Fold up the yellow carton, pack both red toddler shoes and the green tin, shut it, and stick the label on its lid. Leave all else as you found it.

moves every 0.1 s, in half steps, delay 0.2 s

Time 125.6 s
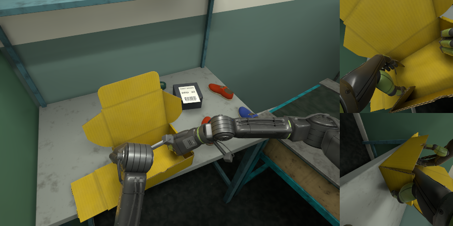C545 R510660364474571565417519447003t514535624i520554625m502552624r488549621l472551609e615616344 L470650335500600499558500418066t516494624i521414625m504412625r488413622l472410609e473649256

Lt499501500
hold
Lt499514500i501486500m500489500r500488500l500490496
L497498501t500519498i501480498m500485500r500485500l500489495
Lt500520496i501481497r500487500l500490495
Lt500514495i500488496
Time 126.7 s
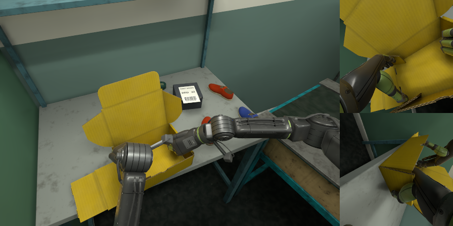C545 R510660364474571565417519447003t514535623i520554625m503552623r487550621l472551609e615616344 L470650335500600499558500418096t515514621i521392623m504398625r487397622l473401605e473648256

Rt502536481 Lt501493502i500505501
L488498491t501494501i500504501
L466496478500496500500
L448496467500494500500i501501500
L443496463500494500500t500501500i501501500
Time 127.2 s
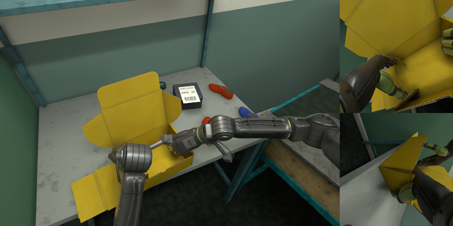C545 R510660364475571565417519447003t514535623i520554625m503552623r487550621l472551609e615616344 L469649334500600499558500418091t516505624i520400626m504398625r487397622l472399604e472648255

L444494461502490501500t499503500i500498500
L446492462506486502500t499505500i500496500
L446492458509480504500
L445490453514472508500
L450490453516470508500
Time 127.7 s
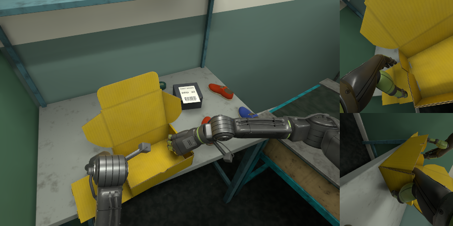C545 R510660364475571565417519447003t514535623i520554625m503552623r487550621l472551609e615616344 L454648325499600501565502424094t516507624i521398626m504398625r487397622l472399604e466649247

L456490453518470509500
L465492458519474507500
L481498467515482506500e505512455
L489500472515488506500
L491500473515488506500
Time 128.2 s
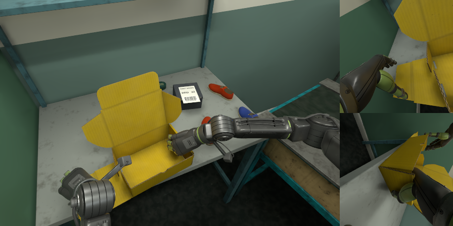C545 R510660364475571565417519447003t514535623i520554625m503552623r487550621l472551609e615616344 L440646313491598516581517444095t515509624i521400626m504398625r487397622l472399604e466653233

L491502469517486506500
L492506460524482509500
L490506453528480511500
L491506451530480512500
L491508451530480512500
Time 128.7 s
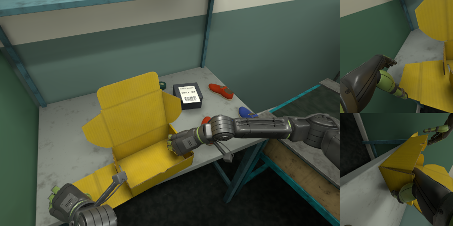C545 R510660364475571565417519447003t514535623i520554625m503552623r487550621l472551609e615616344 L436647305482593531587530460095t515509624i521400626m504398625r487397622l472399604e471657219

L493510452530480512500
L493516457528480511500
L494528466527482508500
L495542474522486504500e573502462
L498554482518490503500e561498470
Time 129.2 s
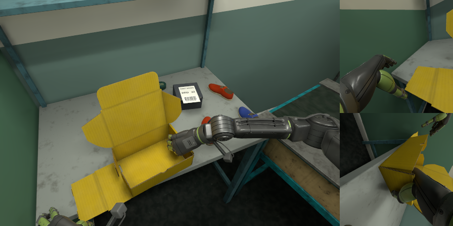C545 R510660364475571565417519447003t514535623i520554625m502552623r487550621l472551609e615616344 L433649292465579550588546488095t515509624i521400626m504398625r487397622l472399604e489660200

Rt502535482m503487492 L502550490513492501500e541496477
L501526496506496500500e517498489
L500504500
Rm504486491
hold
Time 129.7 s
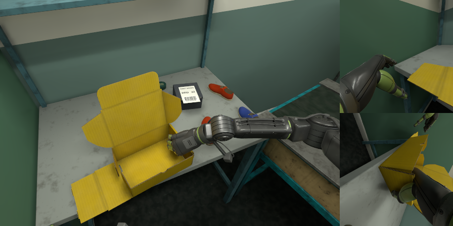C545 R510660364475571565417519447003t514535623i520554625m501552623r487550621l472551609e615616344 L432660288459570558587549503095t515509624i521400626m504398625r487397622l472399604e503660193

hold
Rm502487492
L501498503
hold
Rm499489494
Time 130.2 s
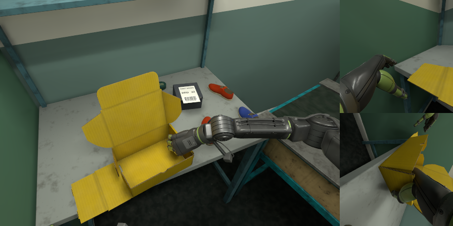C545 R510660364475571565417519447003t514535623i520554625m504552624r487550621l472551609e615616344 L432660288459570558587549503095t515509624i521400626m504398625r487397622l472399604e503660193

hold
hold
Rm501488492 L503502503t500487500i500508499m500512500r500511500l500510505
L506506507
L508508507t500489500i500509499m500512500r500511500l500505502e498500499
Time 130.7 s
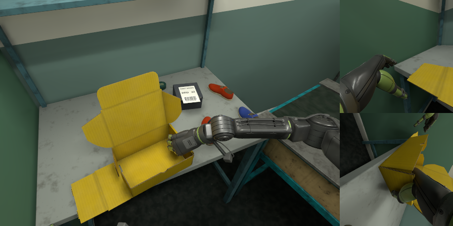C545 R510660364475571565417519447003t514535623i520554625m504552624r487550621l472551609e615616344 L432660288459570558587549503095t515509624i521400626m504398625r487397622l472399604e503660193

L503508508t500497500m500505500r500504500l500502501e488498498
Rm502487492 L493504519t500498500i500501500m500501500r500504500
L484500530500502500500t500491500i500504501m500501500
L484492530t500498500i500503500m500502500
Rm500488493 L487482523t500491500i500507500m500504500
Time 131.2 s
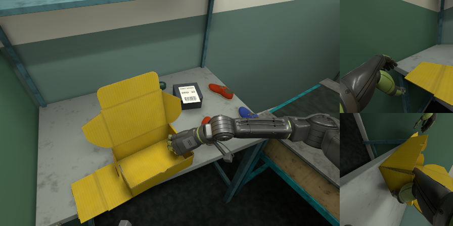C545 R510660364475571565417519447003t514535623i520554625m503552623r487550621l472551609e615616344 L432662291458570558587549503070t515496625i521410625m504411625r488410622l473410609e502661195

L492470514498500493500t500503500i500501500m500501500
L495460509499502485500i500499500
L496452509499502474500t500505500
L501450513500504468500t500503500e438496543
L506448517500506466500t501502500e439494553
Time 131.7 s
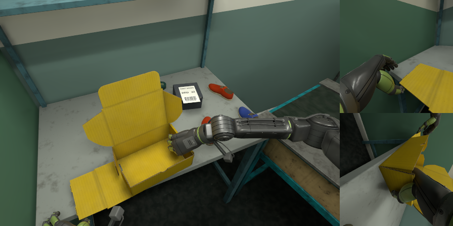C545 R510660364475571565417519447003t514535623i520554625m506552624r487550621l472551609e615616344 L429656296463572558590544502063t515492625i521414626m504413625r488412622l472410609e494662201

L513448522501504464500e448494568
L523450530503502465500
L531458538502498467500t503501500
L537470544503496469500
Rt502536482i499479490m499490494 L543482551504494472500t504501500
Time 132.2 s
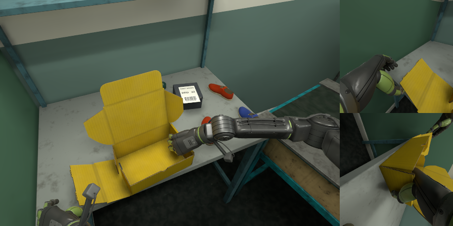C545 R511660364475571565417519447003t515535624i520554625m506552623r487549621l472551609e615616344 L433643301490579560599514498066t513494625i521413626m504413625r488412622l472410609e480660218

L544492551506492474500e507492571
L546498552505492476500e502490555
Ri498480491m502488493 L547500550504496478500t502500499e495488541
R501510503 L544502547503500480500e486486531
R499510519504502501500 L522502549501502487500e475482525
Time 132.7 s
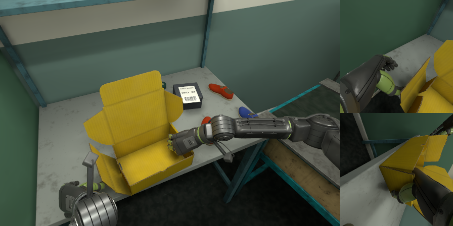C545 R510660364475571566417519448003t515534624i522554626m502551623r487549621l472551609e615616344 L445638314508577563599487503067t516494624i521413626m504413625r488412622l472410609e480658239

R494508538506504502500i500478489 L497502557500504496500e475480527
R492508548506504502500 L485500561500506500500e481480531
R494508549506506502500 L484500558500506500500t500502501
R496508548506506502500i498480490 L484498558500506500500
R495508547504506501500 L486498559502506501500
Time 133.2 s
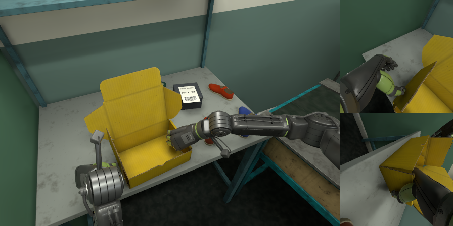C545 R509660371477571566416519450003t514535624i521554626m504552623r487549621l472551609e613615345 L449639329517575564598478501066t516493624i521413626m504413625r488412622l472410609e474654247

R494510549504506501500 L486498559502506501500t500501500
R495510547504506501500i496482491 L487498557500506500500e478474528
R497510546504506500500 L485498556500506500500t499501500e468468522
R497510546504506500500 L484500552500504500500e478470524
R499510530i493484492m501489493 L491498533
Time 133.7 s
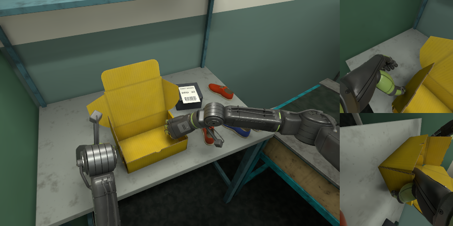C545 R508660383480571568413518455003t515534624i524554626m504551623r487549621l472551609e608614346 L446639345521575562597478494066t516494624i521413626m504413625r488412622l472410609e471648257

L498498510502502501500
Ri495482491 L503498499
Ri500478489r501495498
hold
hold
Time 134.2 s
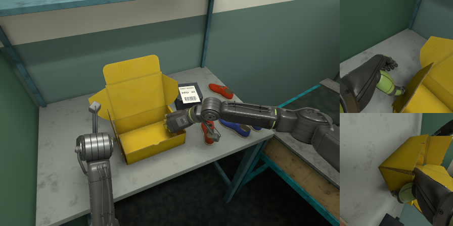C545 R507660389482571568412519457003t514535623i517554625m503552623r487550621l472551609e606613346 L443639353522575562597478492066t515494625i521413626m504413625r488412622l472410609e469643260

Ri498480491m502488493 Lt500501500
hold
L501498498
Ri498480490m503487492
hold
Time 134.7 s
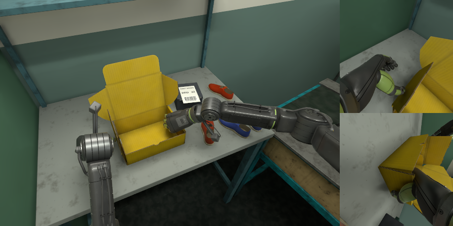C545 R507660389482571568412519457003t515535624i521554626m502551623r487549621l472551609e606613346 L443639353522575562597478492066t515493625i521413626m504413625r488412622l472410609e469644260

Lt500502500
Rt501536482m500489494 L517502506500496496500t500508500i500495500m500495500r500496500l500496498
L541506520501488485500t500509500e514496520
L560510528501482481500t500508499e508492523
Rm502488493r501495498 L566516528499480485500t500508499l501500500e505488519
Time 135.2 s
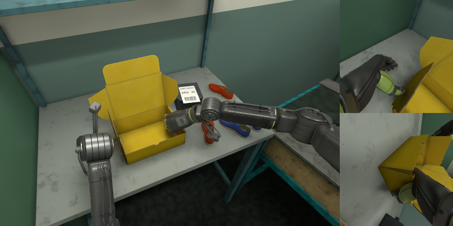C545 R507660389482571568412519457003t515534624i521554625m505552623r487549621l472551609e606613346 L444639353523575562597477493068t515495625i521412626m504412625r488411622l472409609e470644260

L562524522493480495500t502512499e505486521
L547528512484478507500t500509499l500502501e503482525
Rm497491495 L527528502479478515500l499500500e498476527
L516526498478478519500t498501499e502476529
L507526492475480520500t498499500l500499500
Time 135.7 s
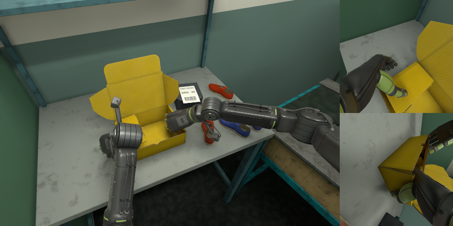C545 R507660390482570569412519457003t515534624i521553625m508552624r487549621l472551609e606613346 L459644359517576563594469512081t517504624i521408626m504408625r487408622l473407608e471640266

Rm501489493 L504526491473484520500t498498500l500498500
L499526491471486519500t497497500l500499500
L492526486469486518500t496497500
L492520488475490514500t496497500
Rm500490494 Lt496497500
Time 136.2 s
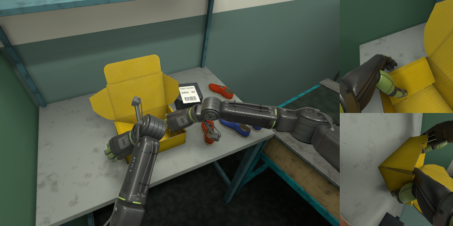C545 R507660390482571568412519457003t515534624i521553625m505551623r487549621l472551609e606613346 L460652357492589544594492534080t517503624i521408626m504408625r487408622l472406608e474635274

Lt496497500
L497500497t496497500
Rm497491495 Lt496497500
hold
Lt498496501i500504500m500505500r500504500l500504502
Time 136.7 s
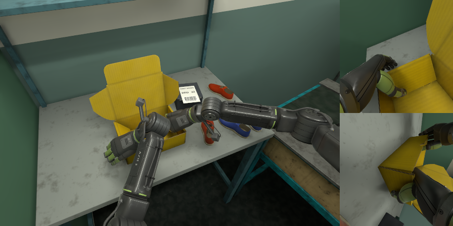C545 R507660390482571568412519457004t515534624i521553625m508552623r487549621l472551609e606613346 L459654355484593534592502538077t515500624i521408626m504408625r487408622l472406607e476633277

Rt502536482m500489494r502494497 L501502498498498506500t500497501
L503504499496498509500i500504500m500505500r500504500
L502504501497498507500t501500500i500504500m500505500r500504500l500506501
Lt500501500i500504500m500505500r500504500
L498502499i500504500m500505500r500505500l500505500
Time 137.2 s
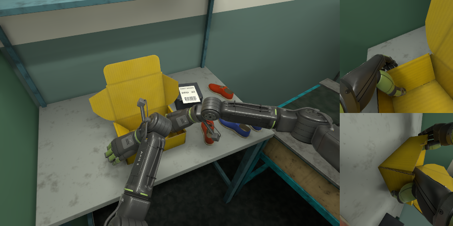C545 R507660390482571568412519457003t515534624i521553625m503551623r487549621l472551609e606613346 L459655355481593532592505539071t515498625i521412626m504413625r488411622l472410609e476633277

L498502499i500504500m500505500r500505500l500503500
L499504497i500505500m500505500r500505500l500504500
Rr501493496 Li500505500m500505500r500505500l500504500
L498502499i500505500m500505500r500505500l500504500
L498502499i500505500m500505500r500505500l500504500
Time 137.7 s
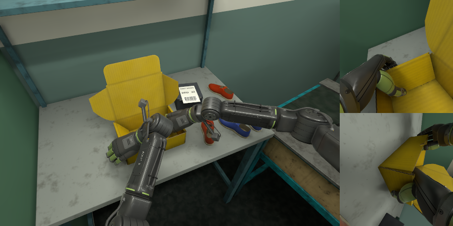C545 R507660390482571568412519457003t515534624i521553625m502551623r487549621l472551609e606613346 L459656355480593532592506540065t515500624i521418626m504420625r488418622l472417610e477633277

L499502497i500505500m500505500r500505500l500504500
L499504497i500505500m500505500r500506500l500504500
Li500506500m500505500r500506500l500504500
L498502499t499500500i500506500m500505500r500506500l500504500
L498502499i500506500m500505500r500506500l500504500
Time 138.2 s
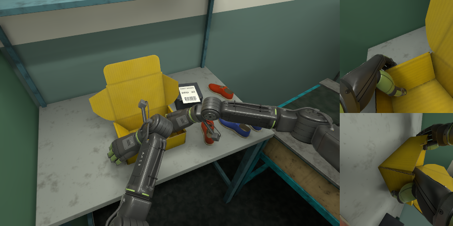C545 R507660390482571568412519457003t515534624i521553625m502551623r486549621l472551609e606613346 L459656355480593532592506540058t516500624i521426626m504428625r488426622l472424610e477633277

L499502497i500506500m500505500r500506500l500505500
L499502497i500506500m500505500r500506500l500505500
L499502497i500506500m500505500r500506500l500506500
L498504499i500506500m500505500r500506500l501506500
Li500506500m500505500r500506500l501506500
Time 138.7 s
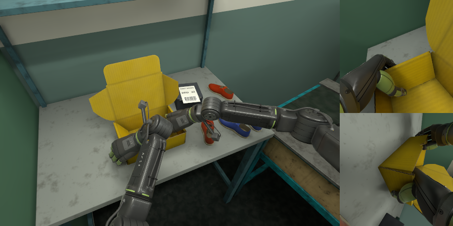C545 R507660390482571568412519457003t515534624i521553625m502551623r486549621l472551609e606613346 L459657355480593532592506540050t516500624i521435626m504436625r488436622l472431610e477634277

L499502497i500506500m500505500r500506500l500506500
L499502497i500506500m500506500r500506500l500506500
Li500506500m500506500r500506499l500506500
L499502497i500506500m500506500l500506500
L499502497t500492501i500505498m500501499r500502499l500507500
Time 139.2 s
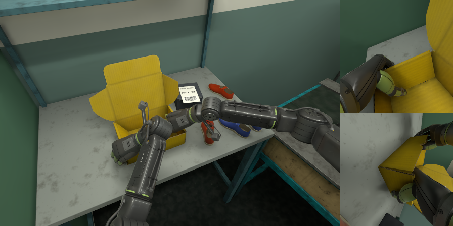C545 R507660390482571568412519457003t515534624i521553625m502551623r486549621l472551609e606613346 L458658355480593532592506540042t516501624i521444626m504443626r488445622l472440610e477634277

Lt501473499i499512494m500504496r500503499
L500502500t502457495i499518490m501507495r501504498
Lt502457491i498521488m501510494r501506498
Lt503462489i499523488m501513495r501506497l500502500
Lt504465486i499526487m501516495
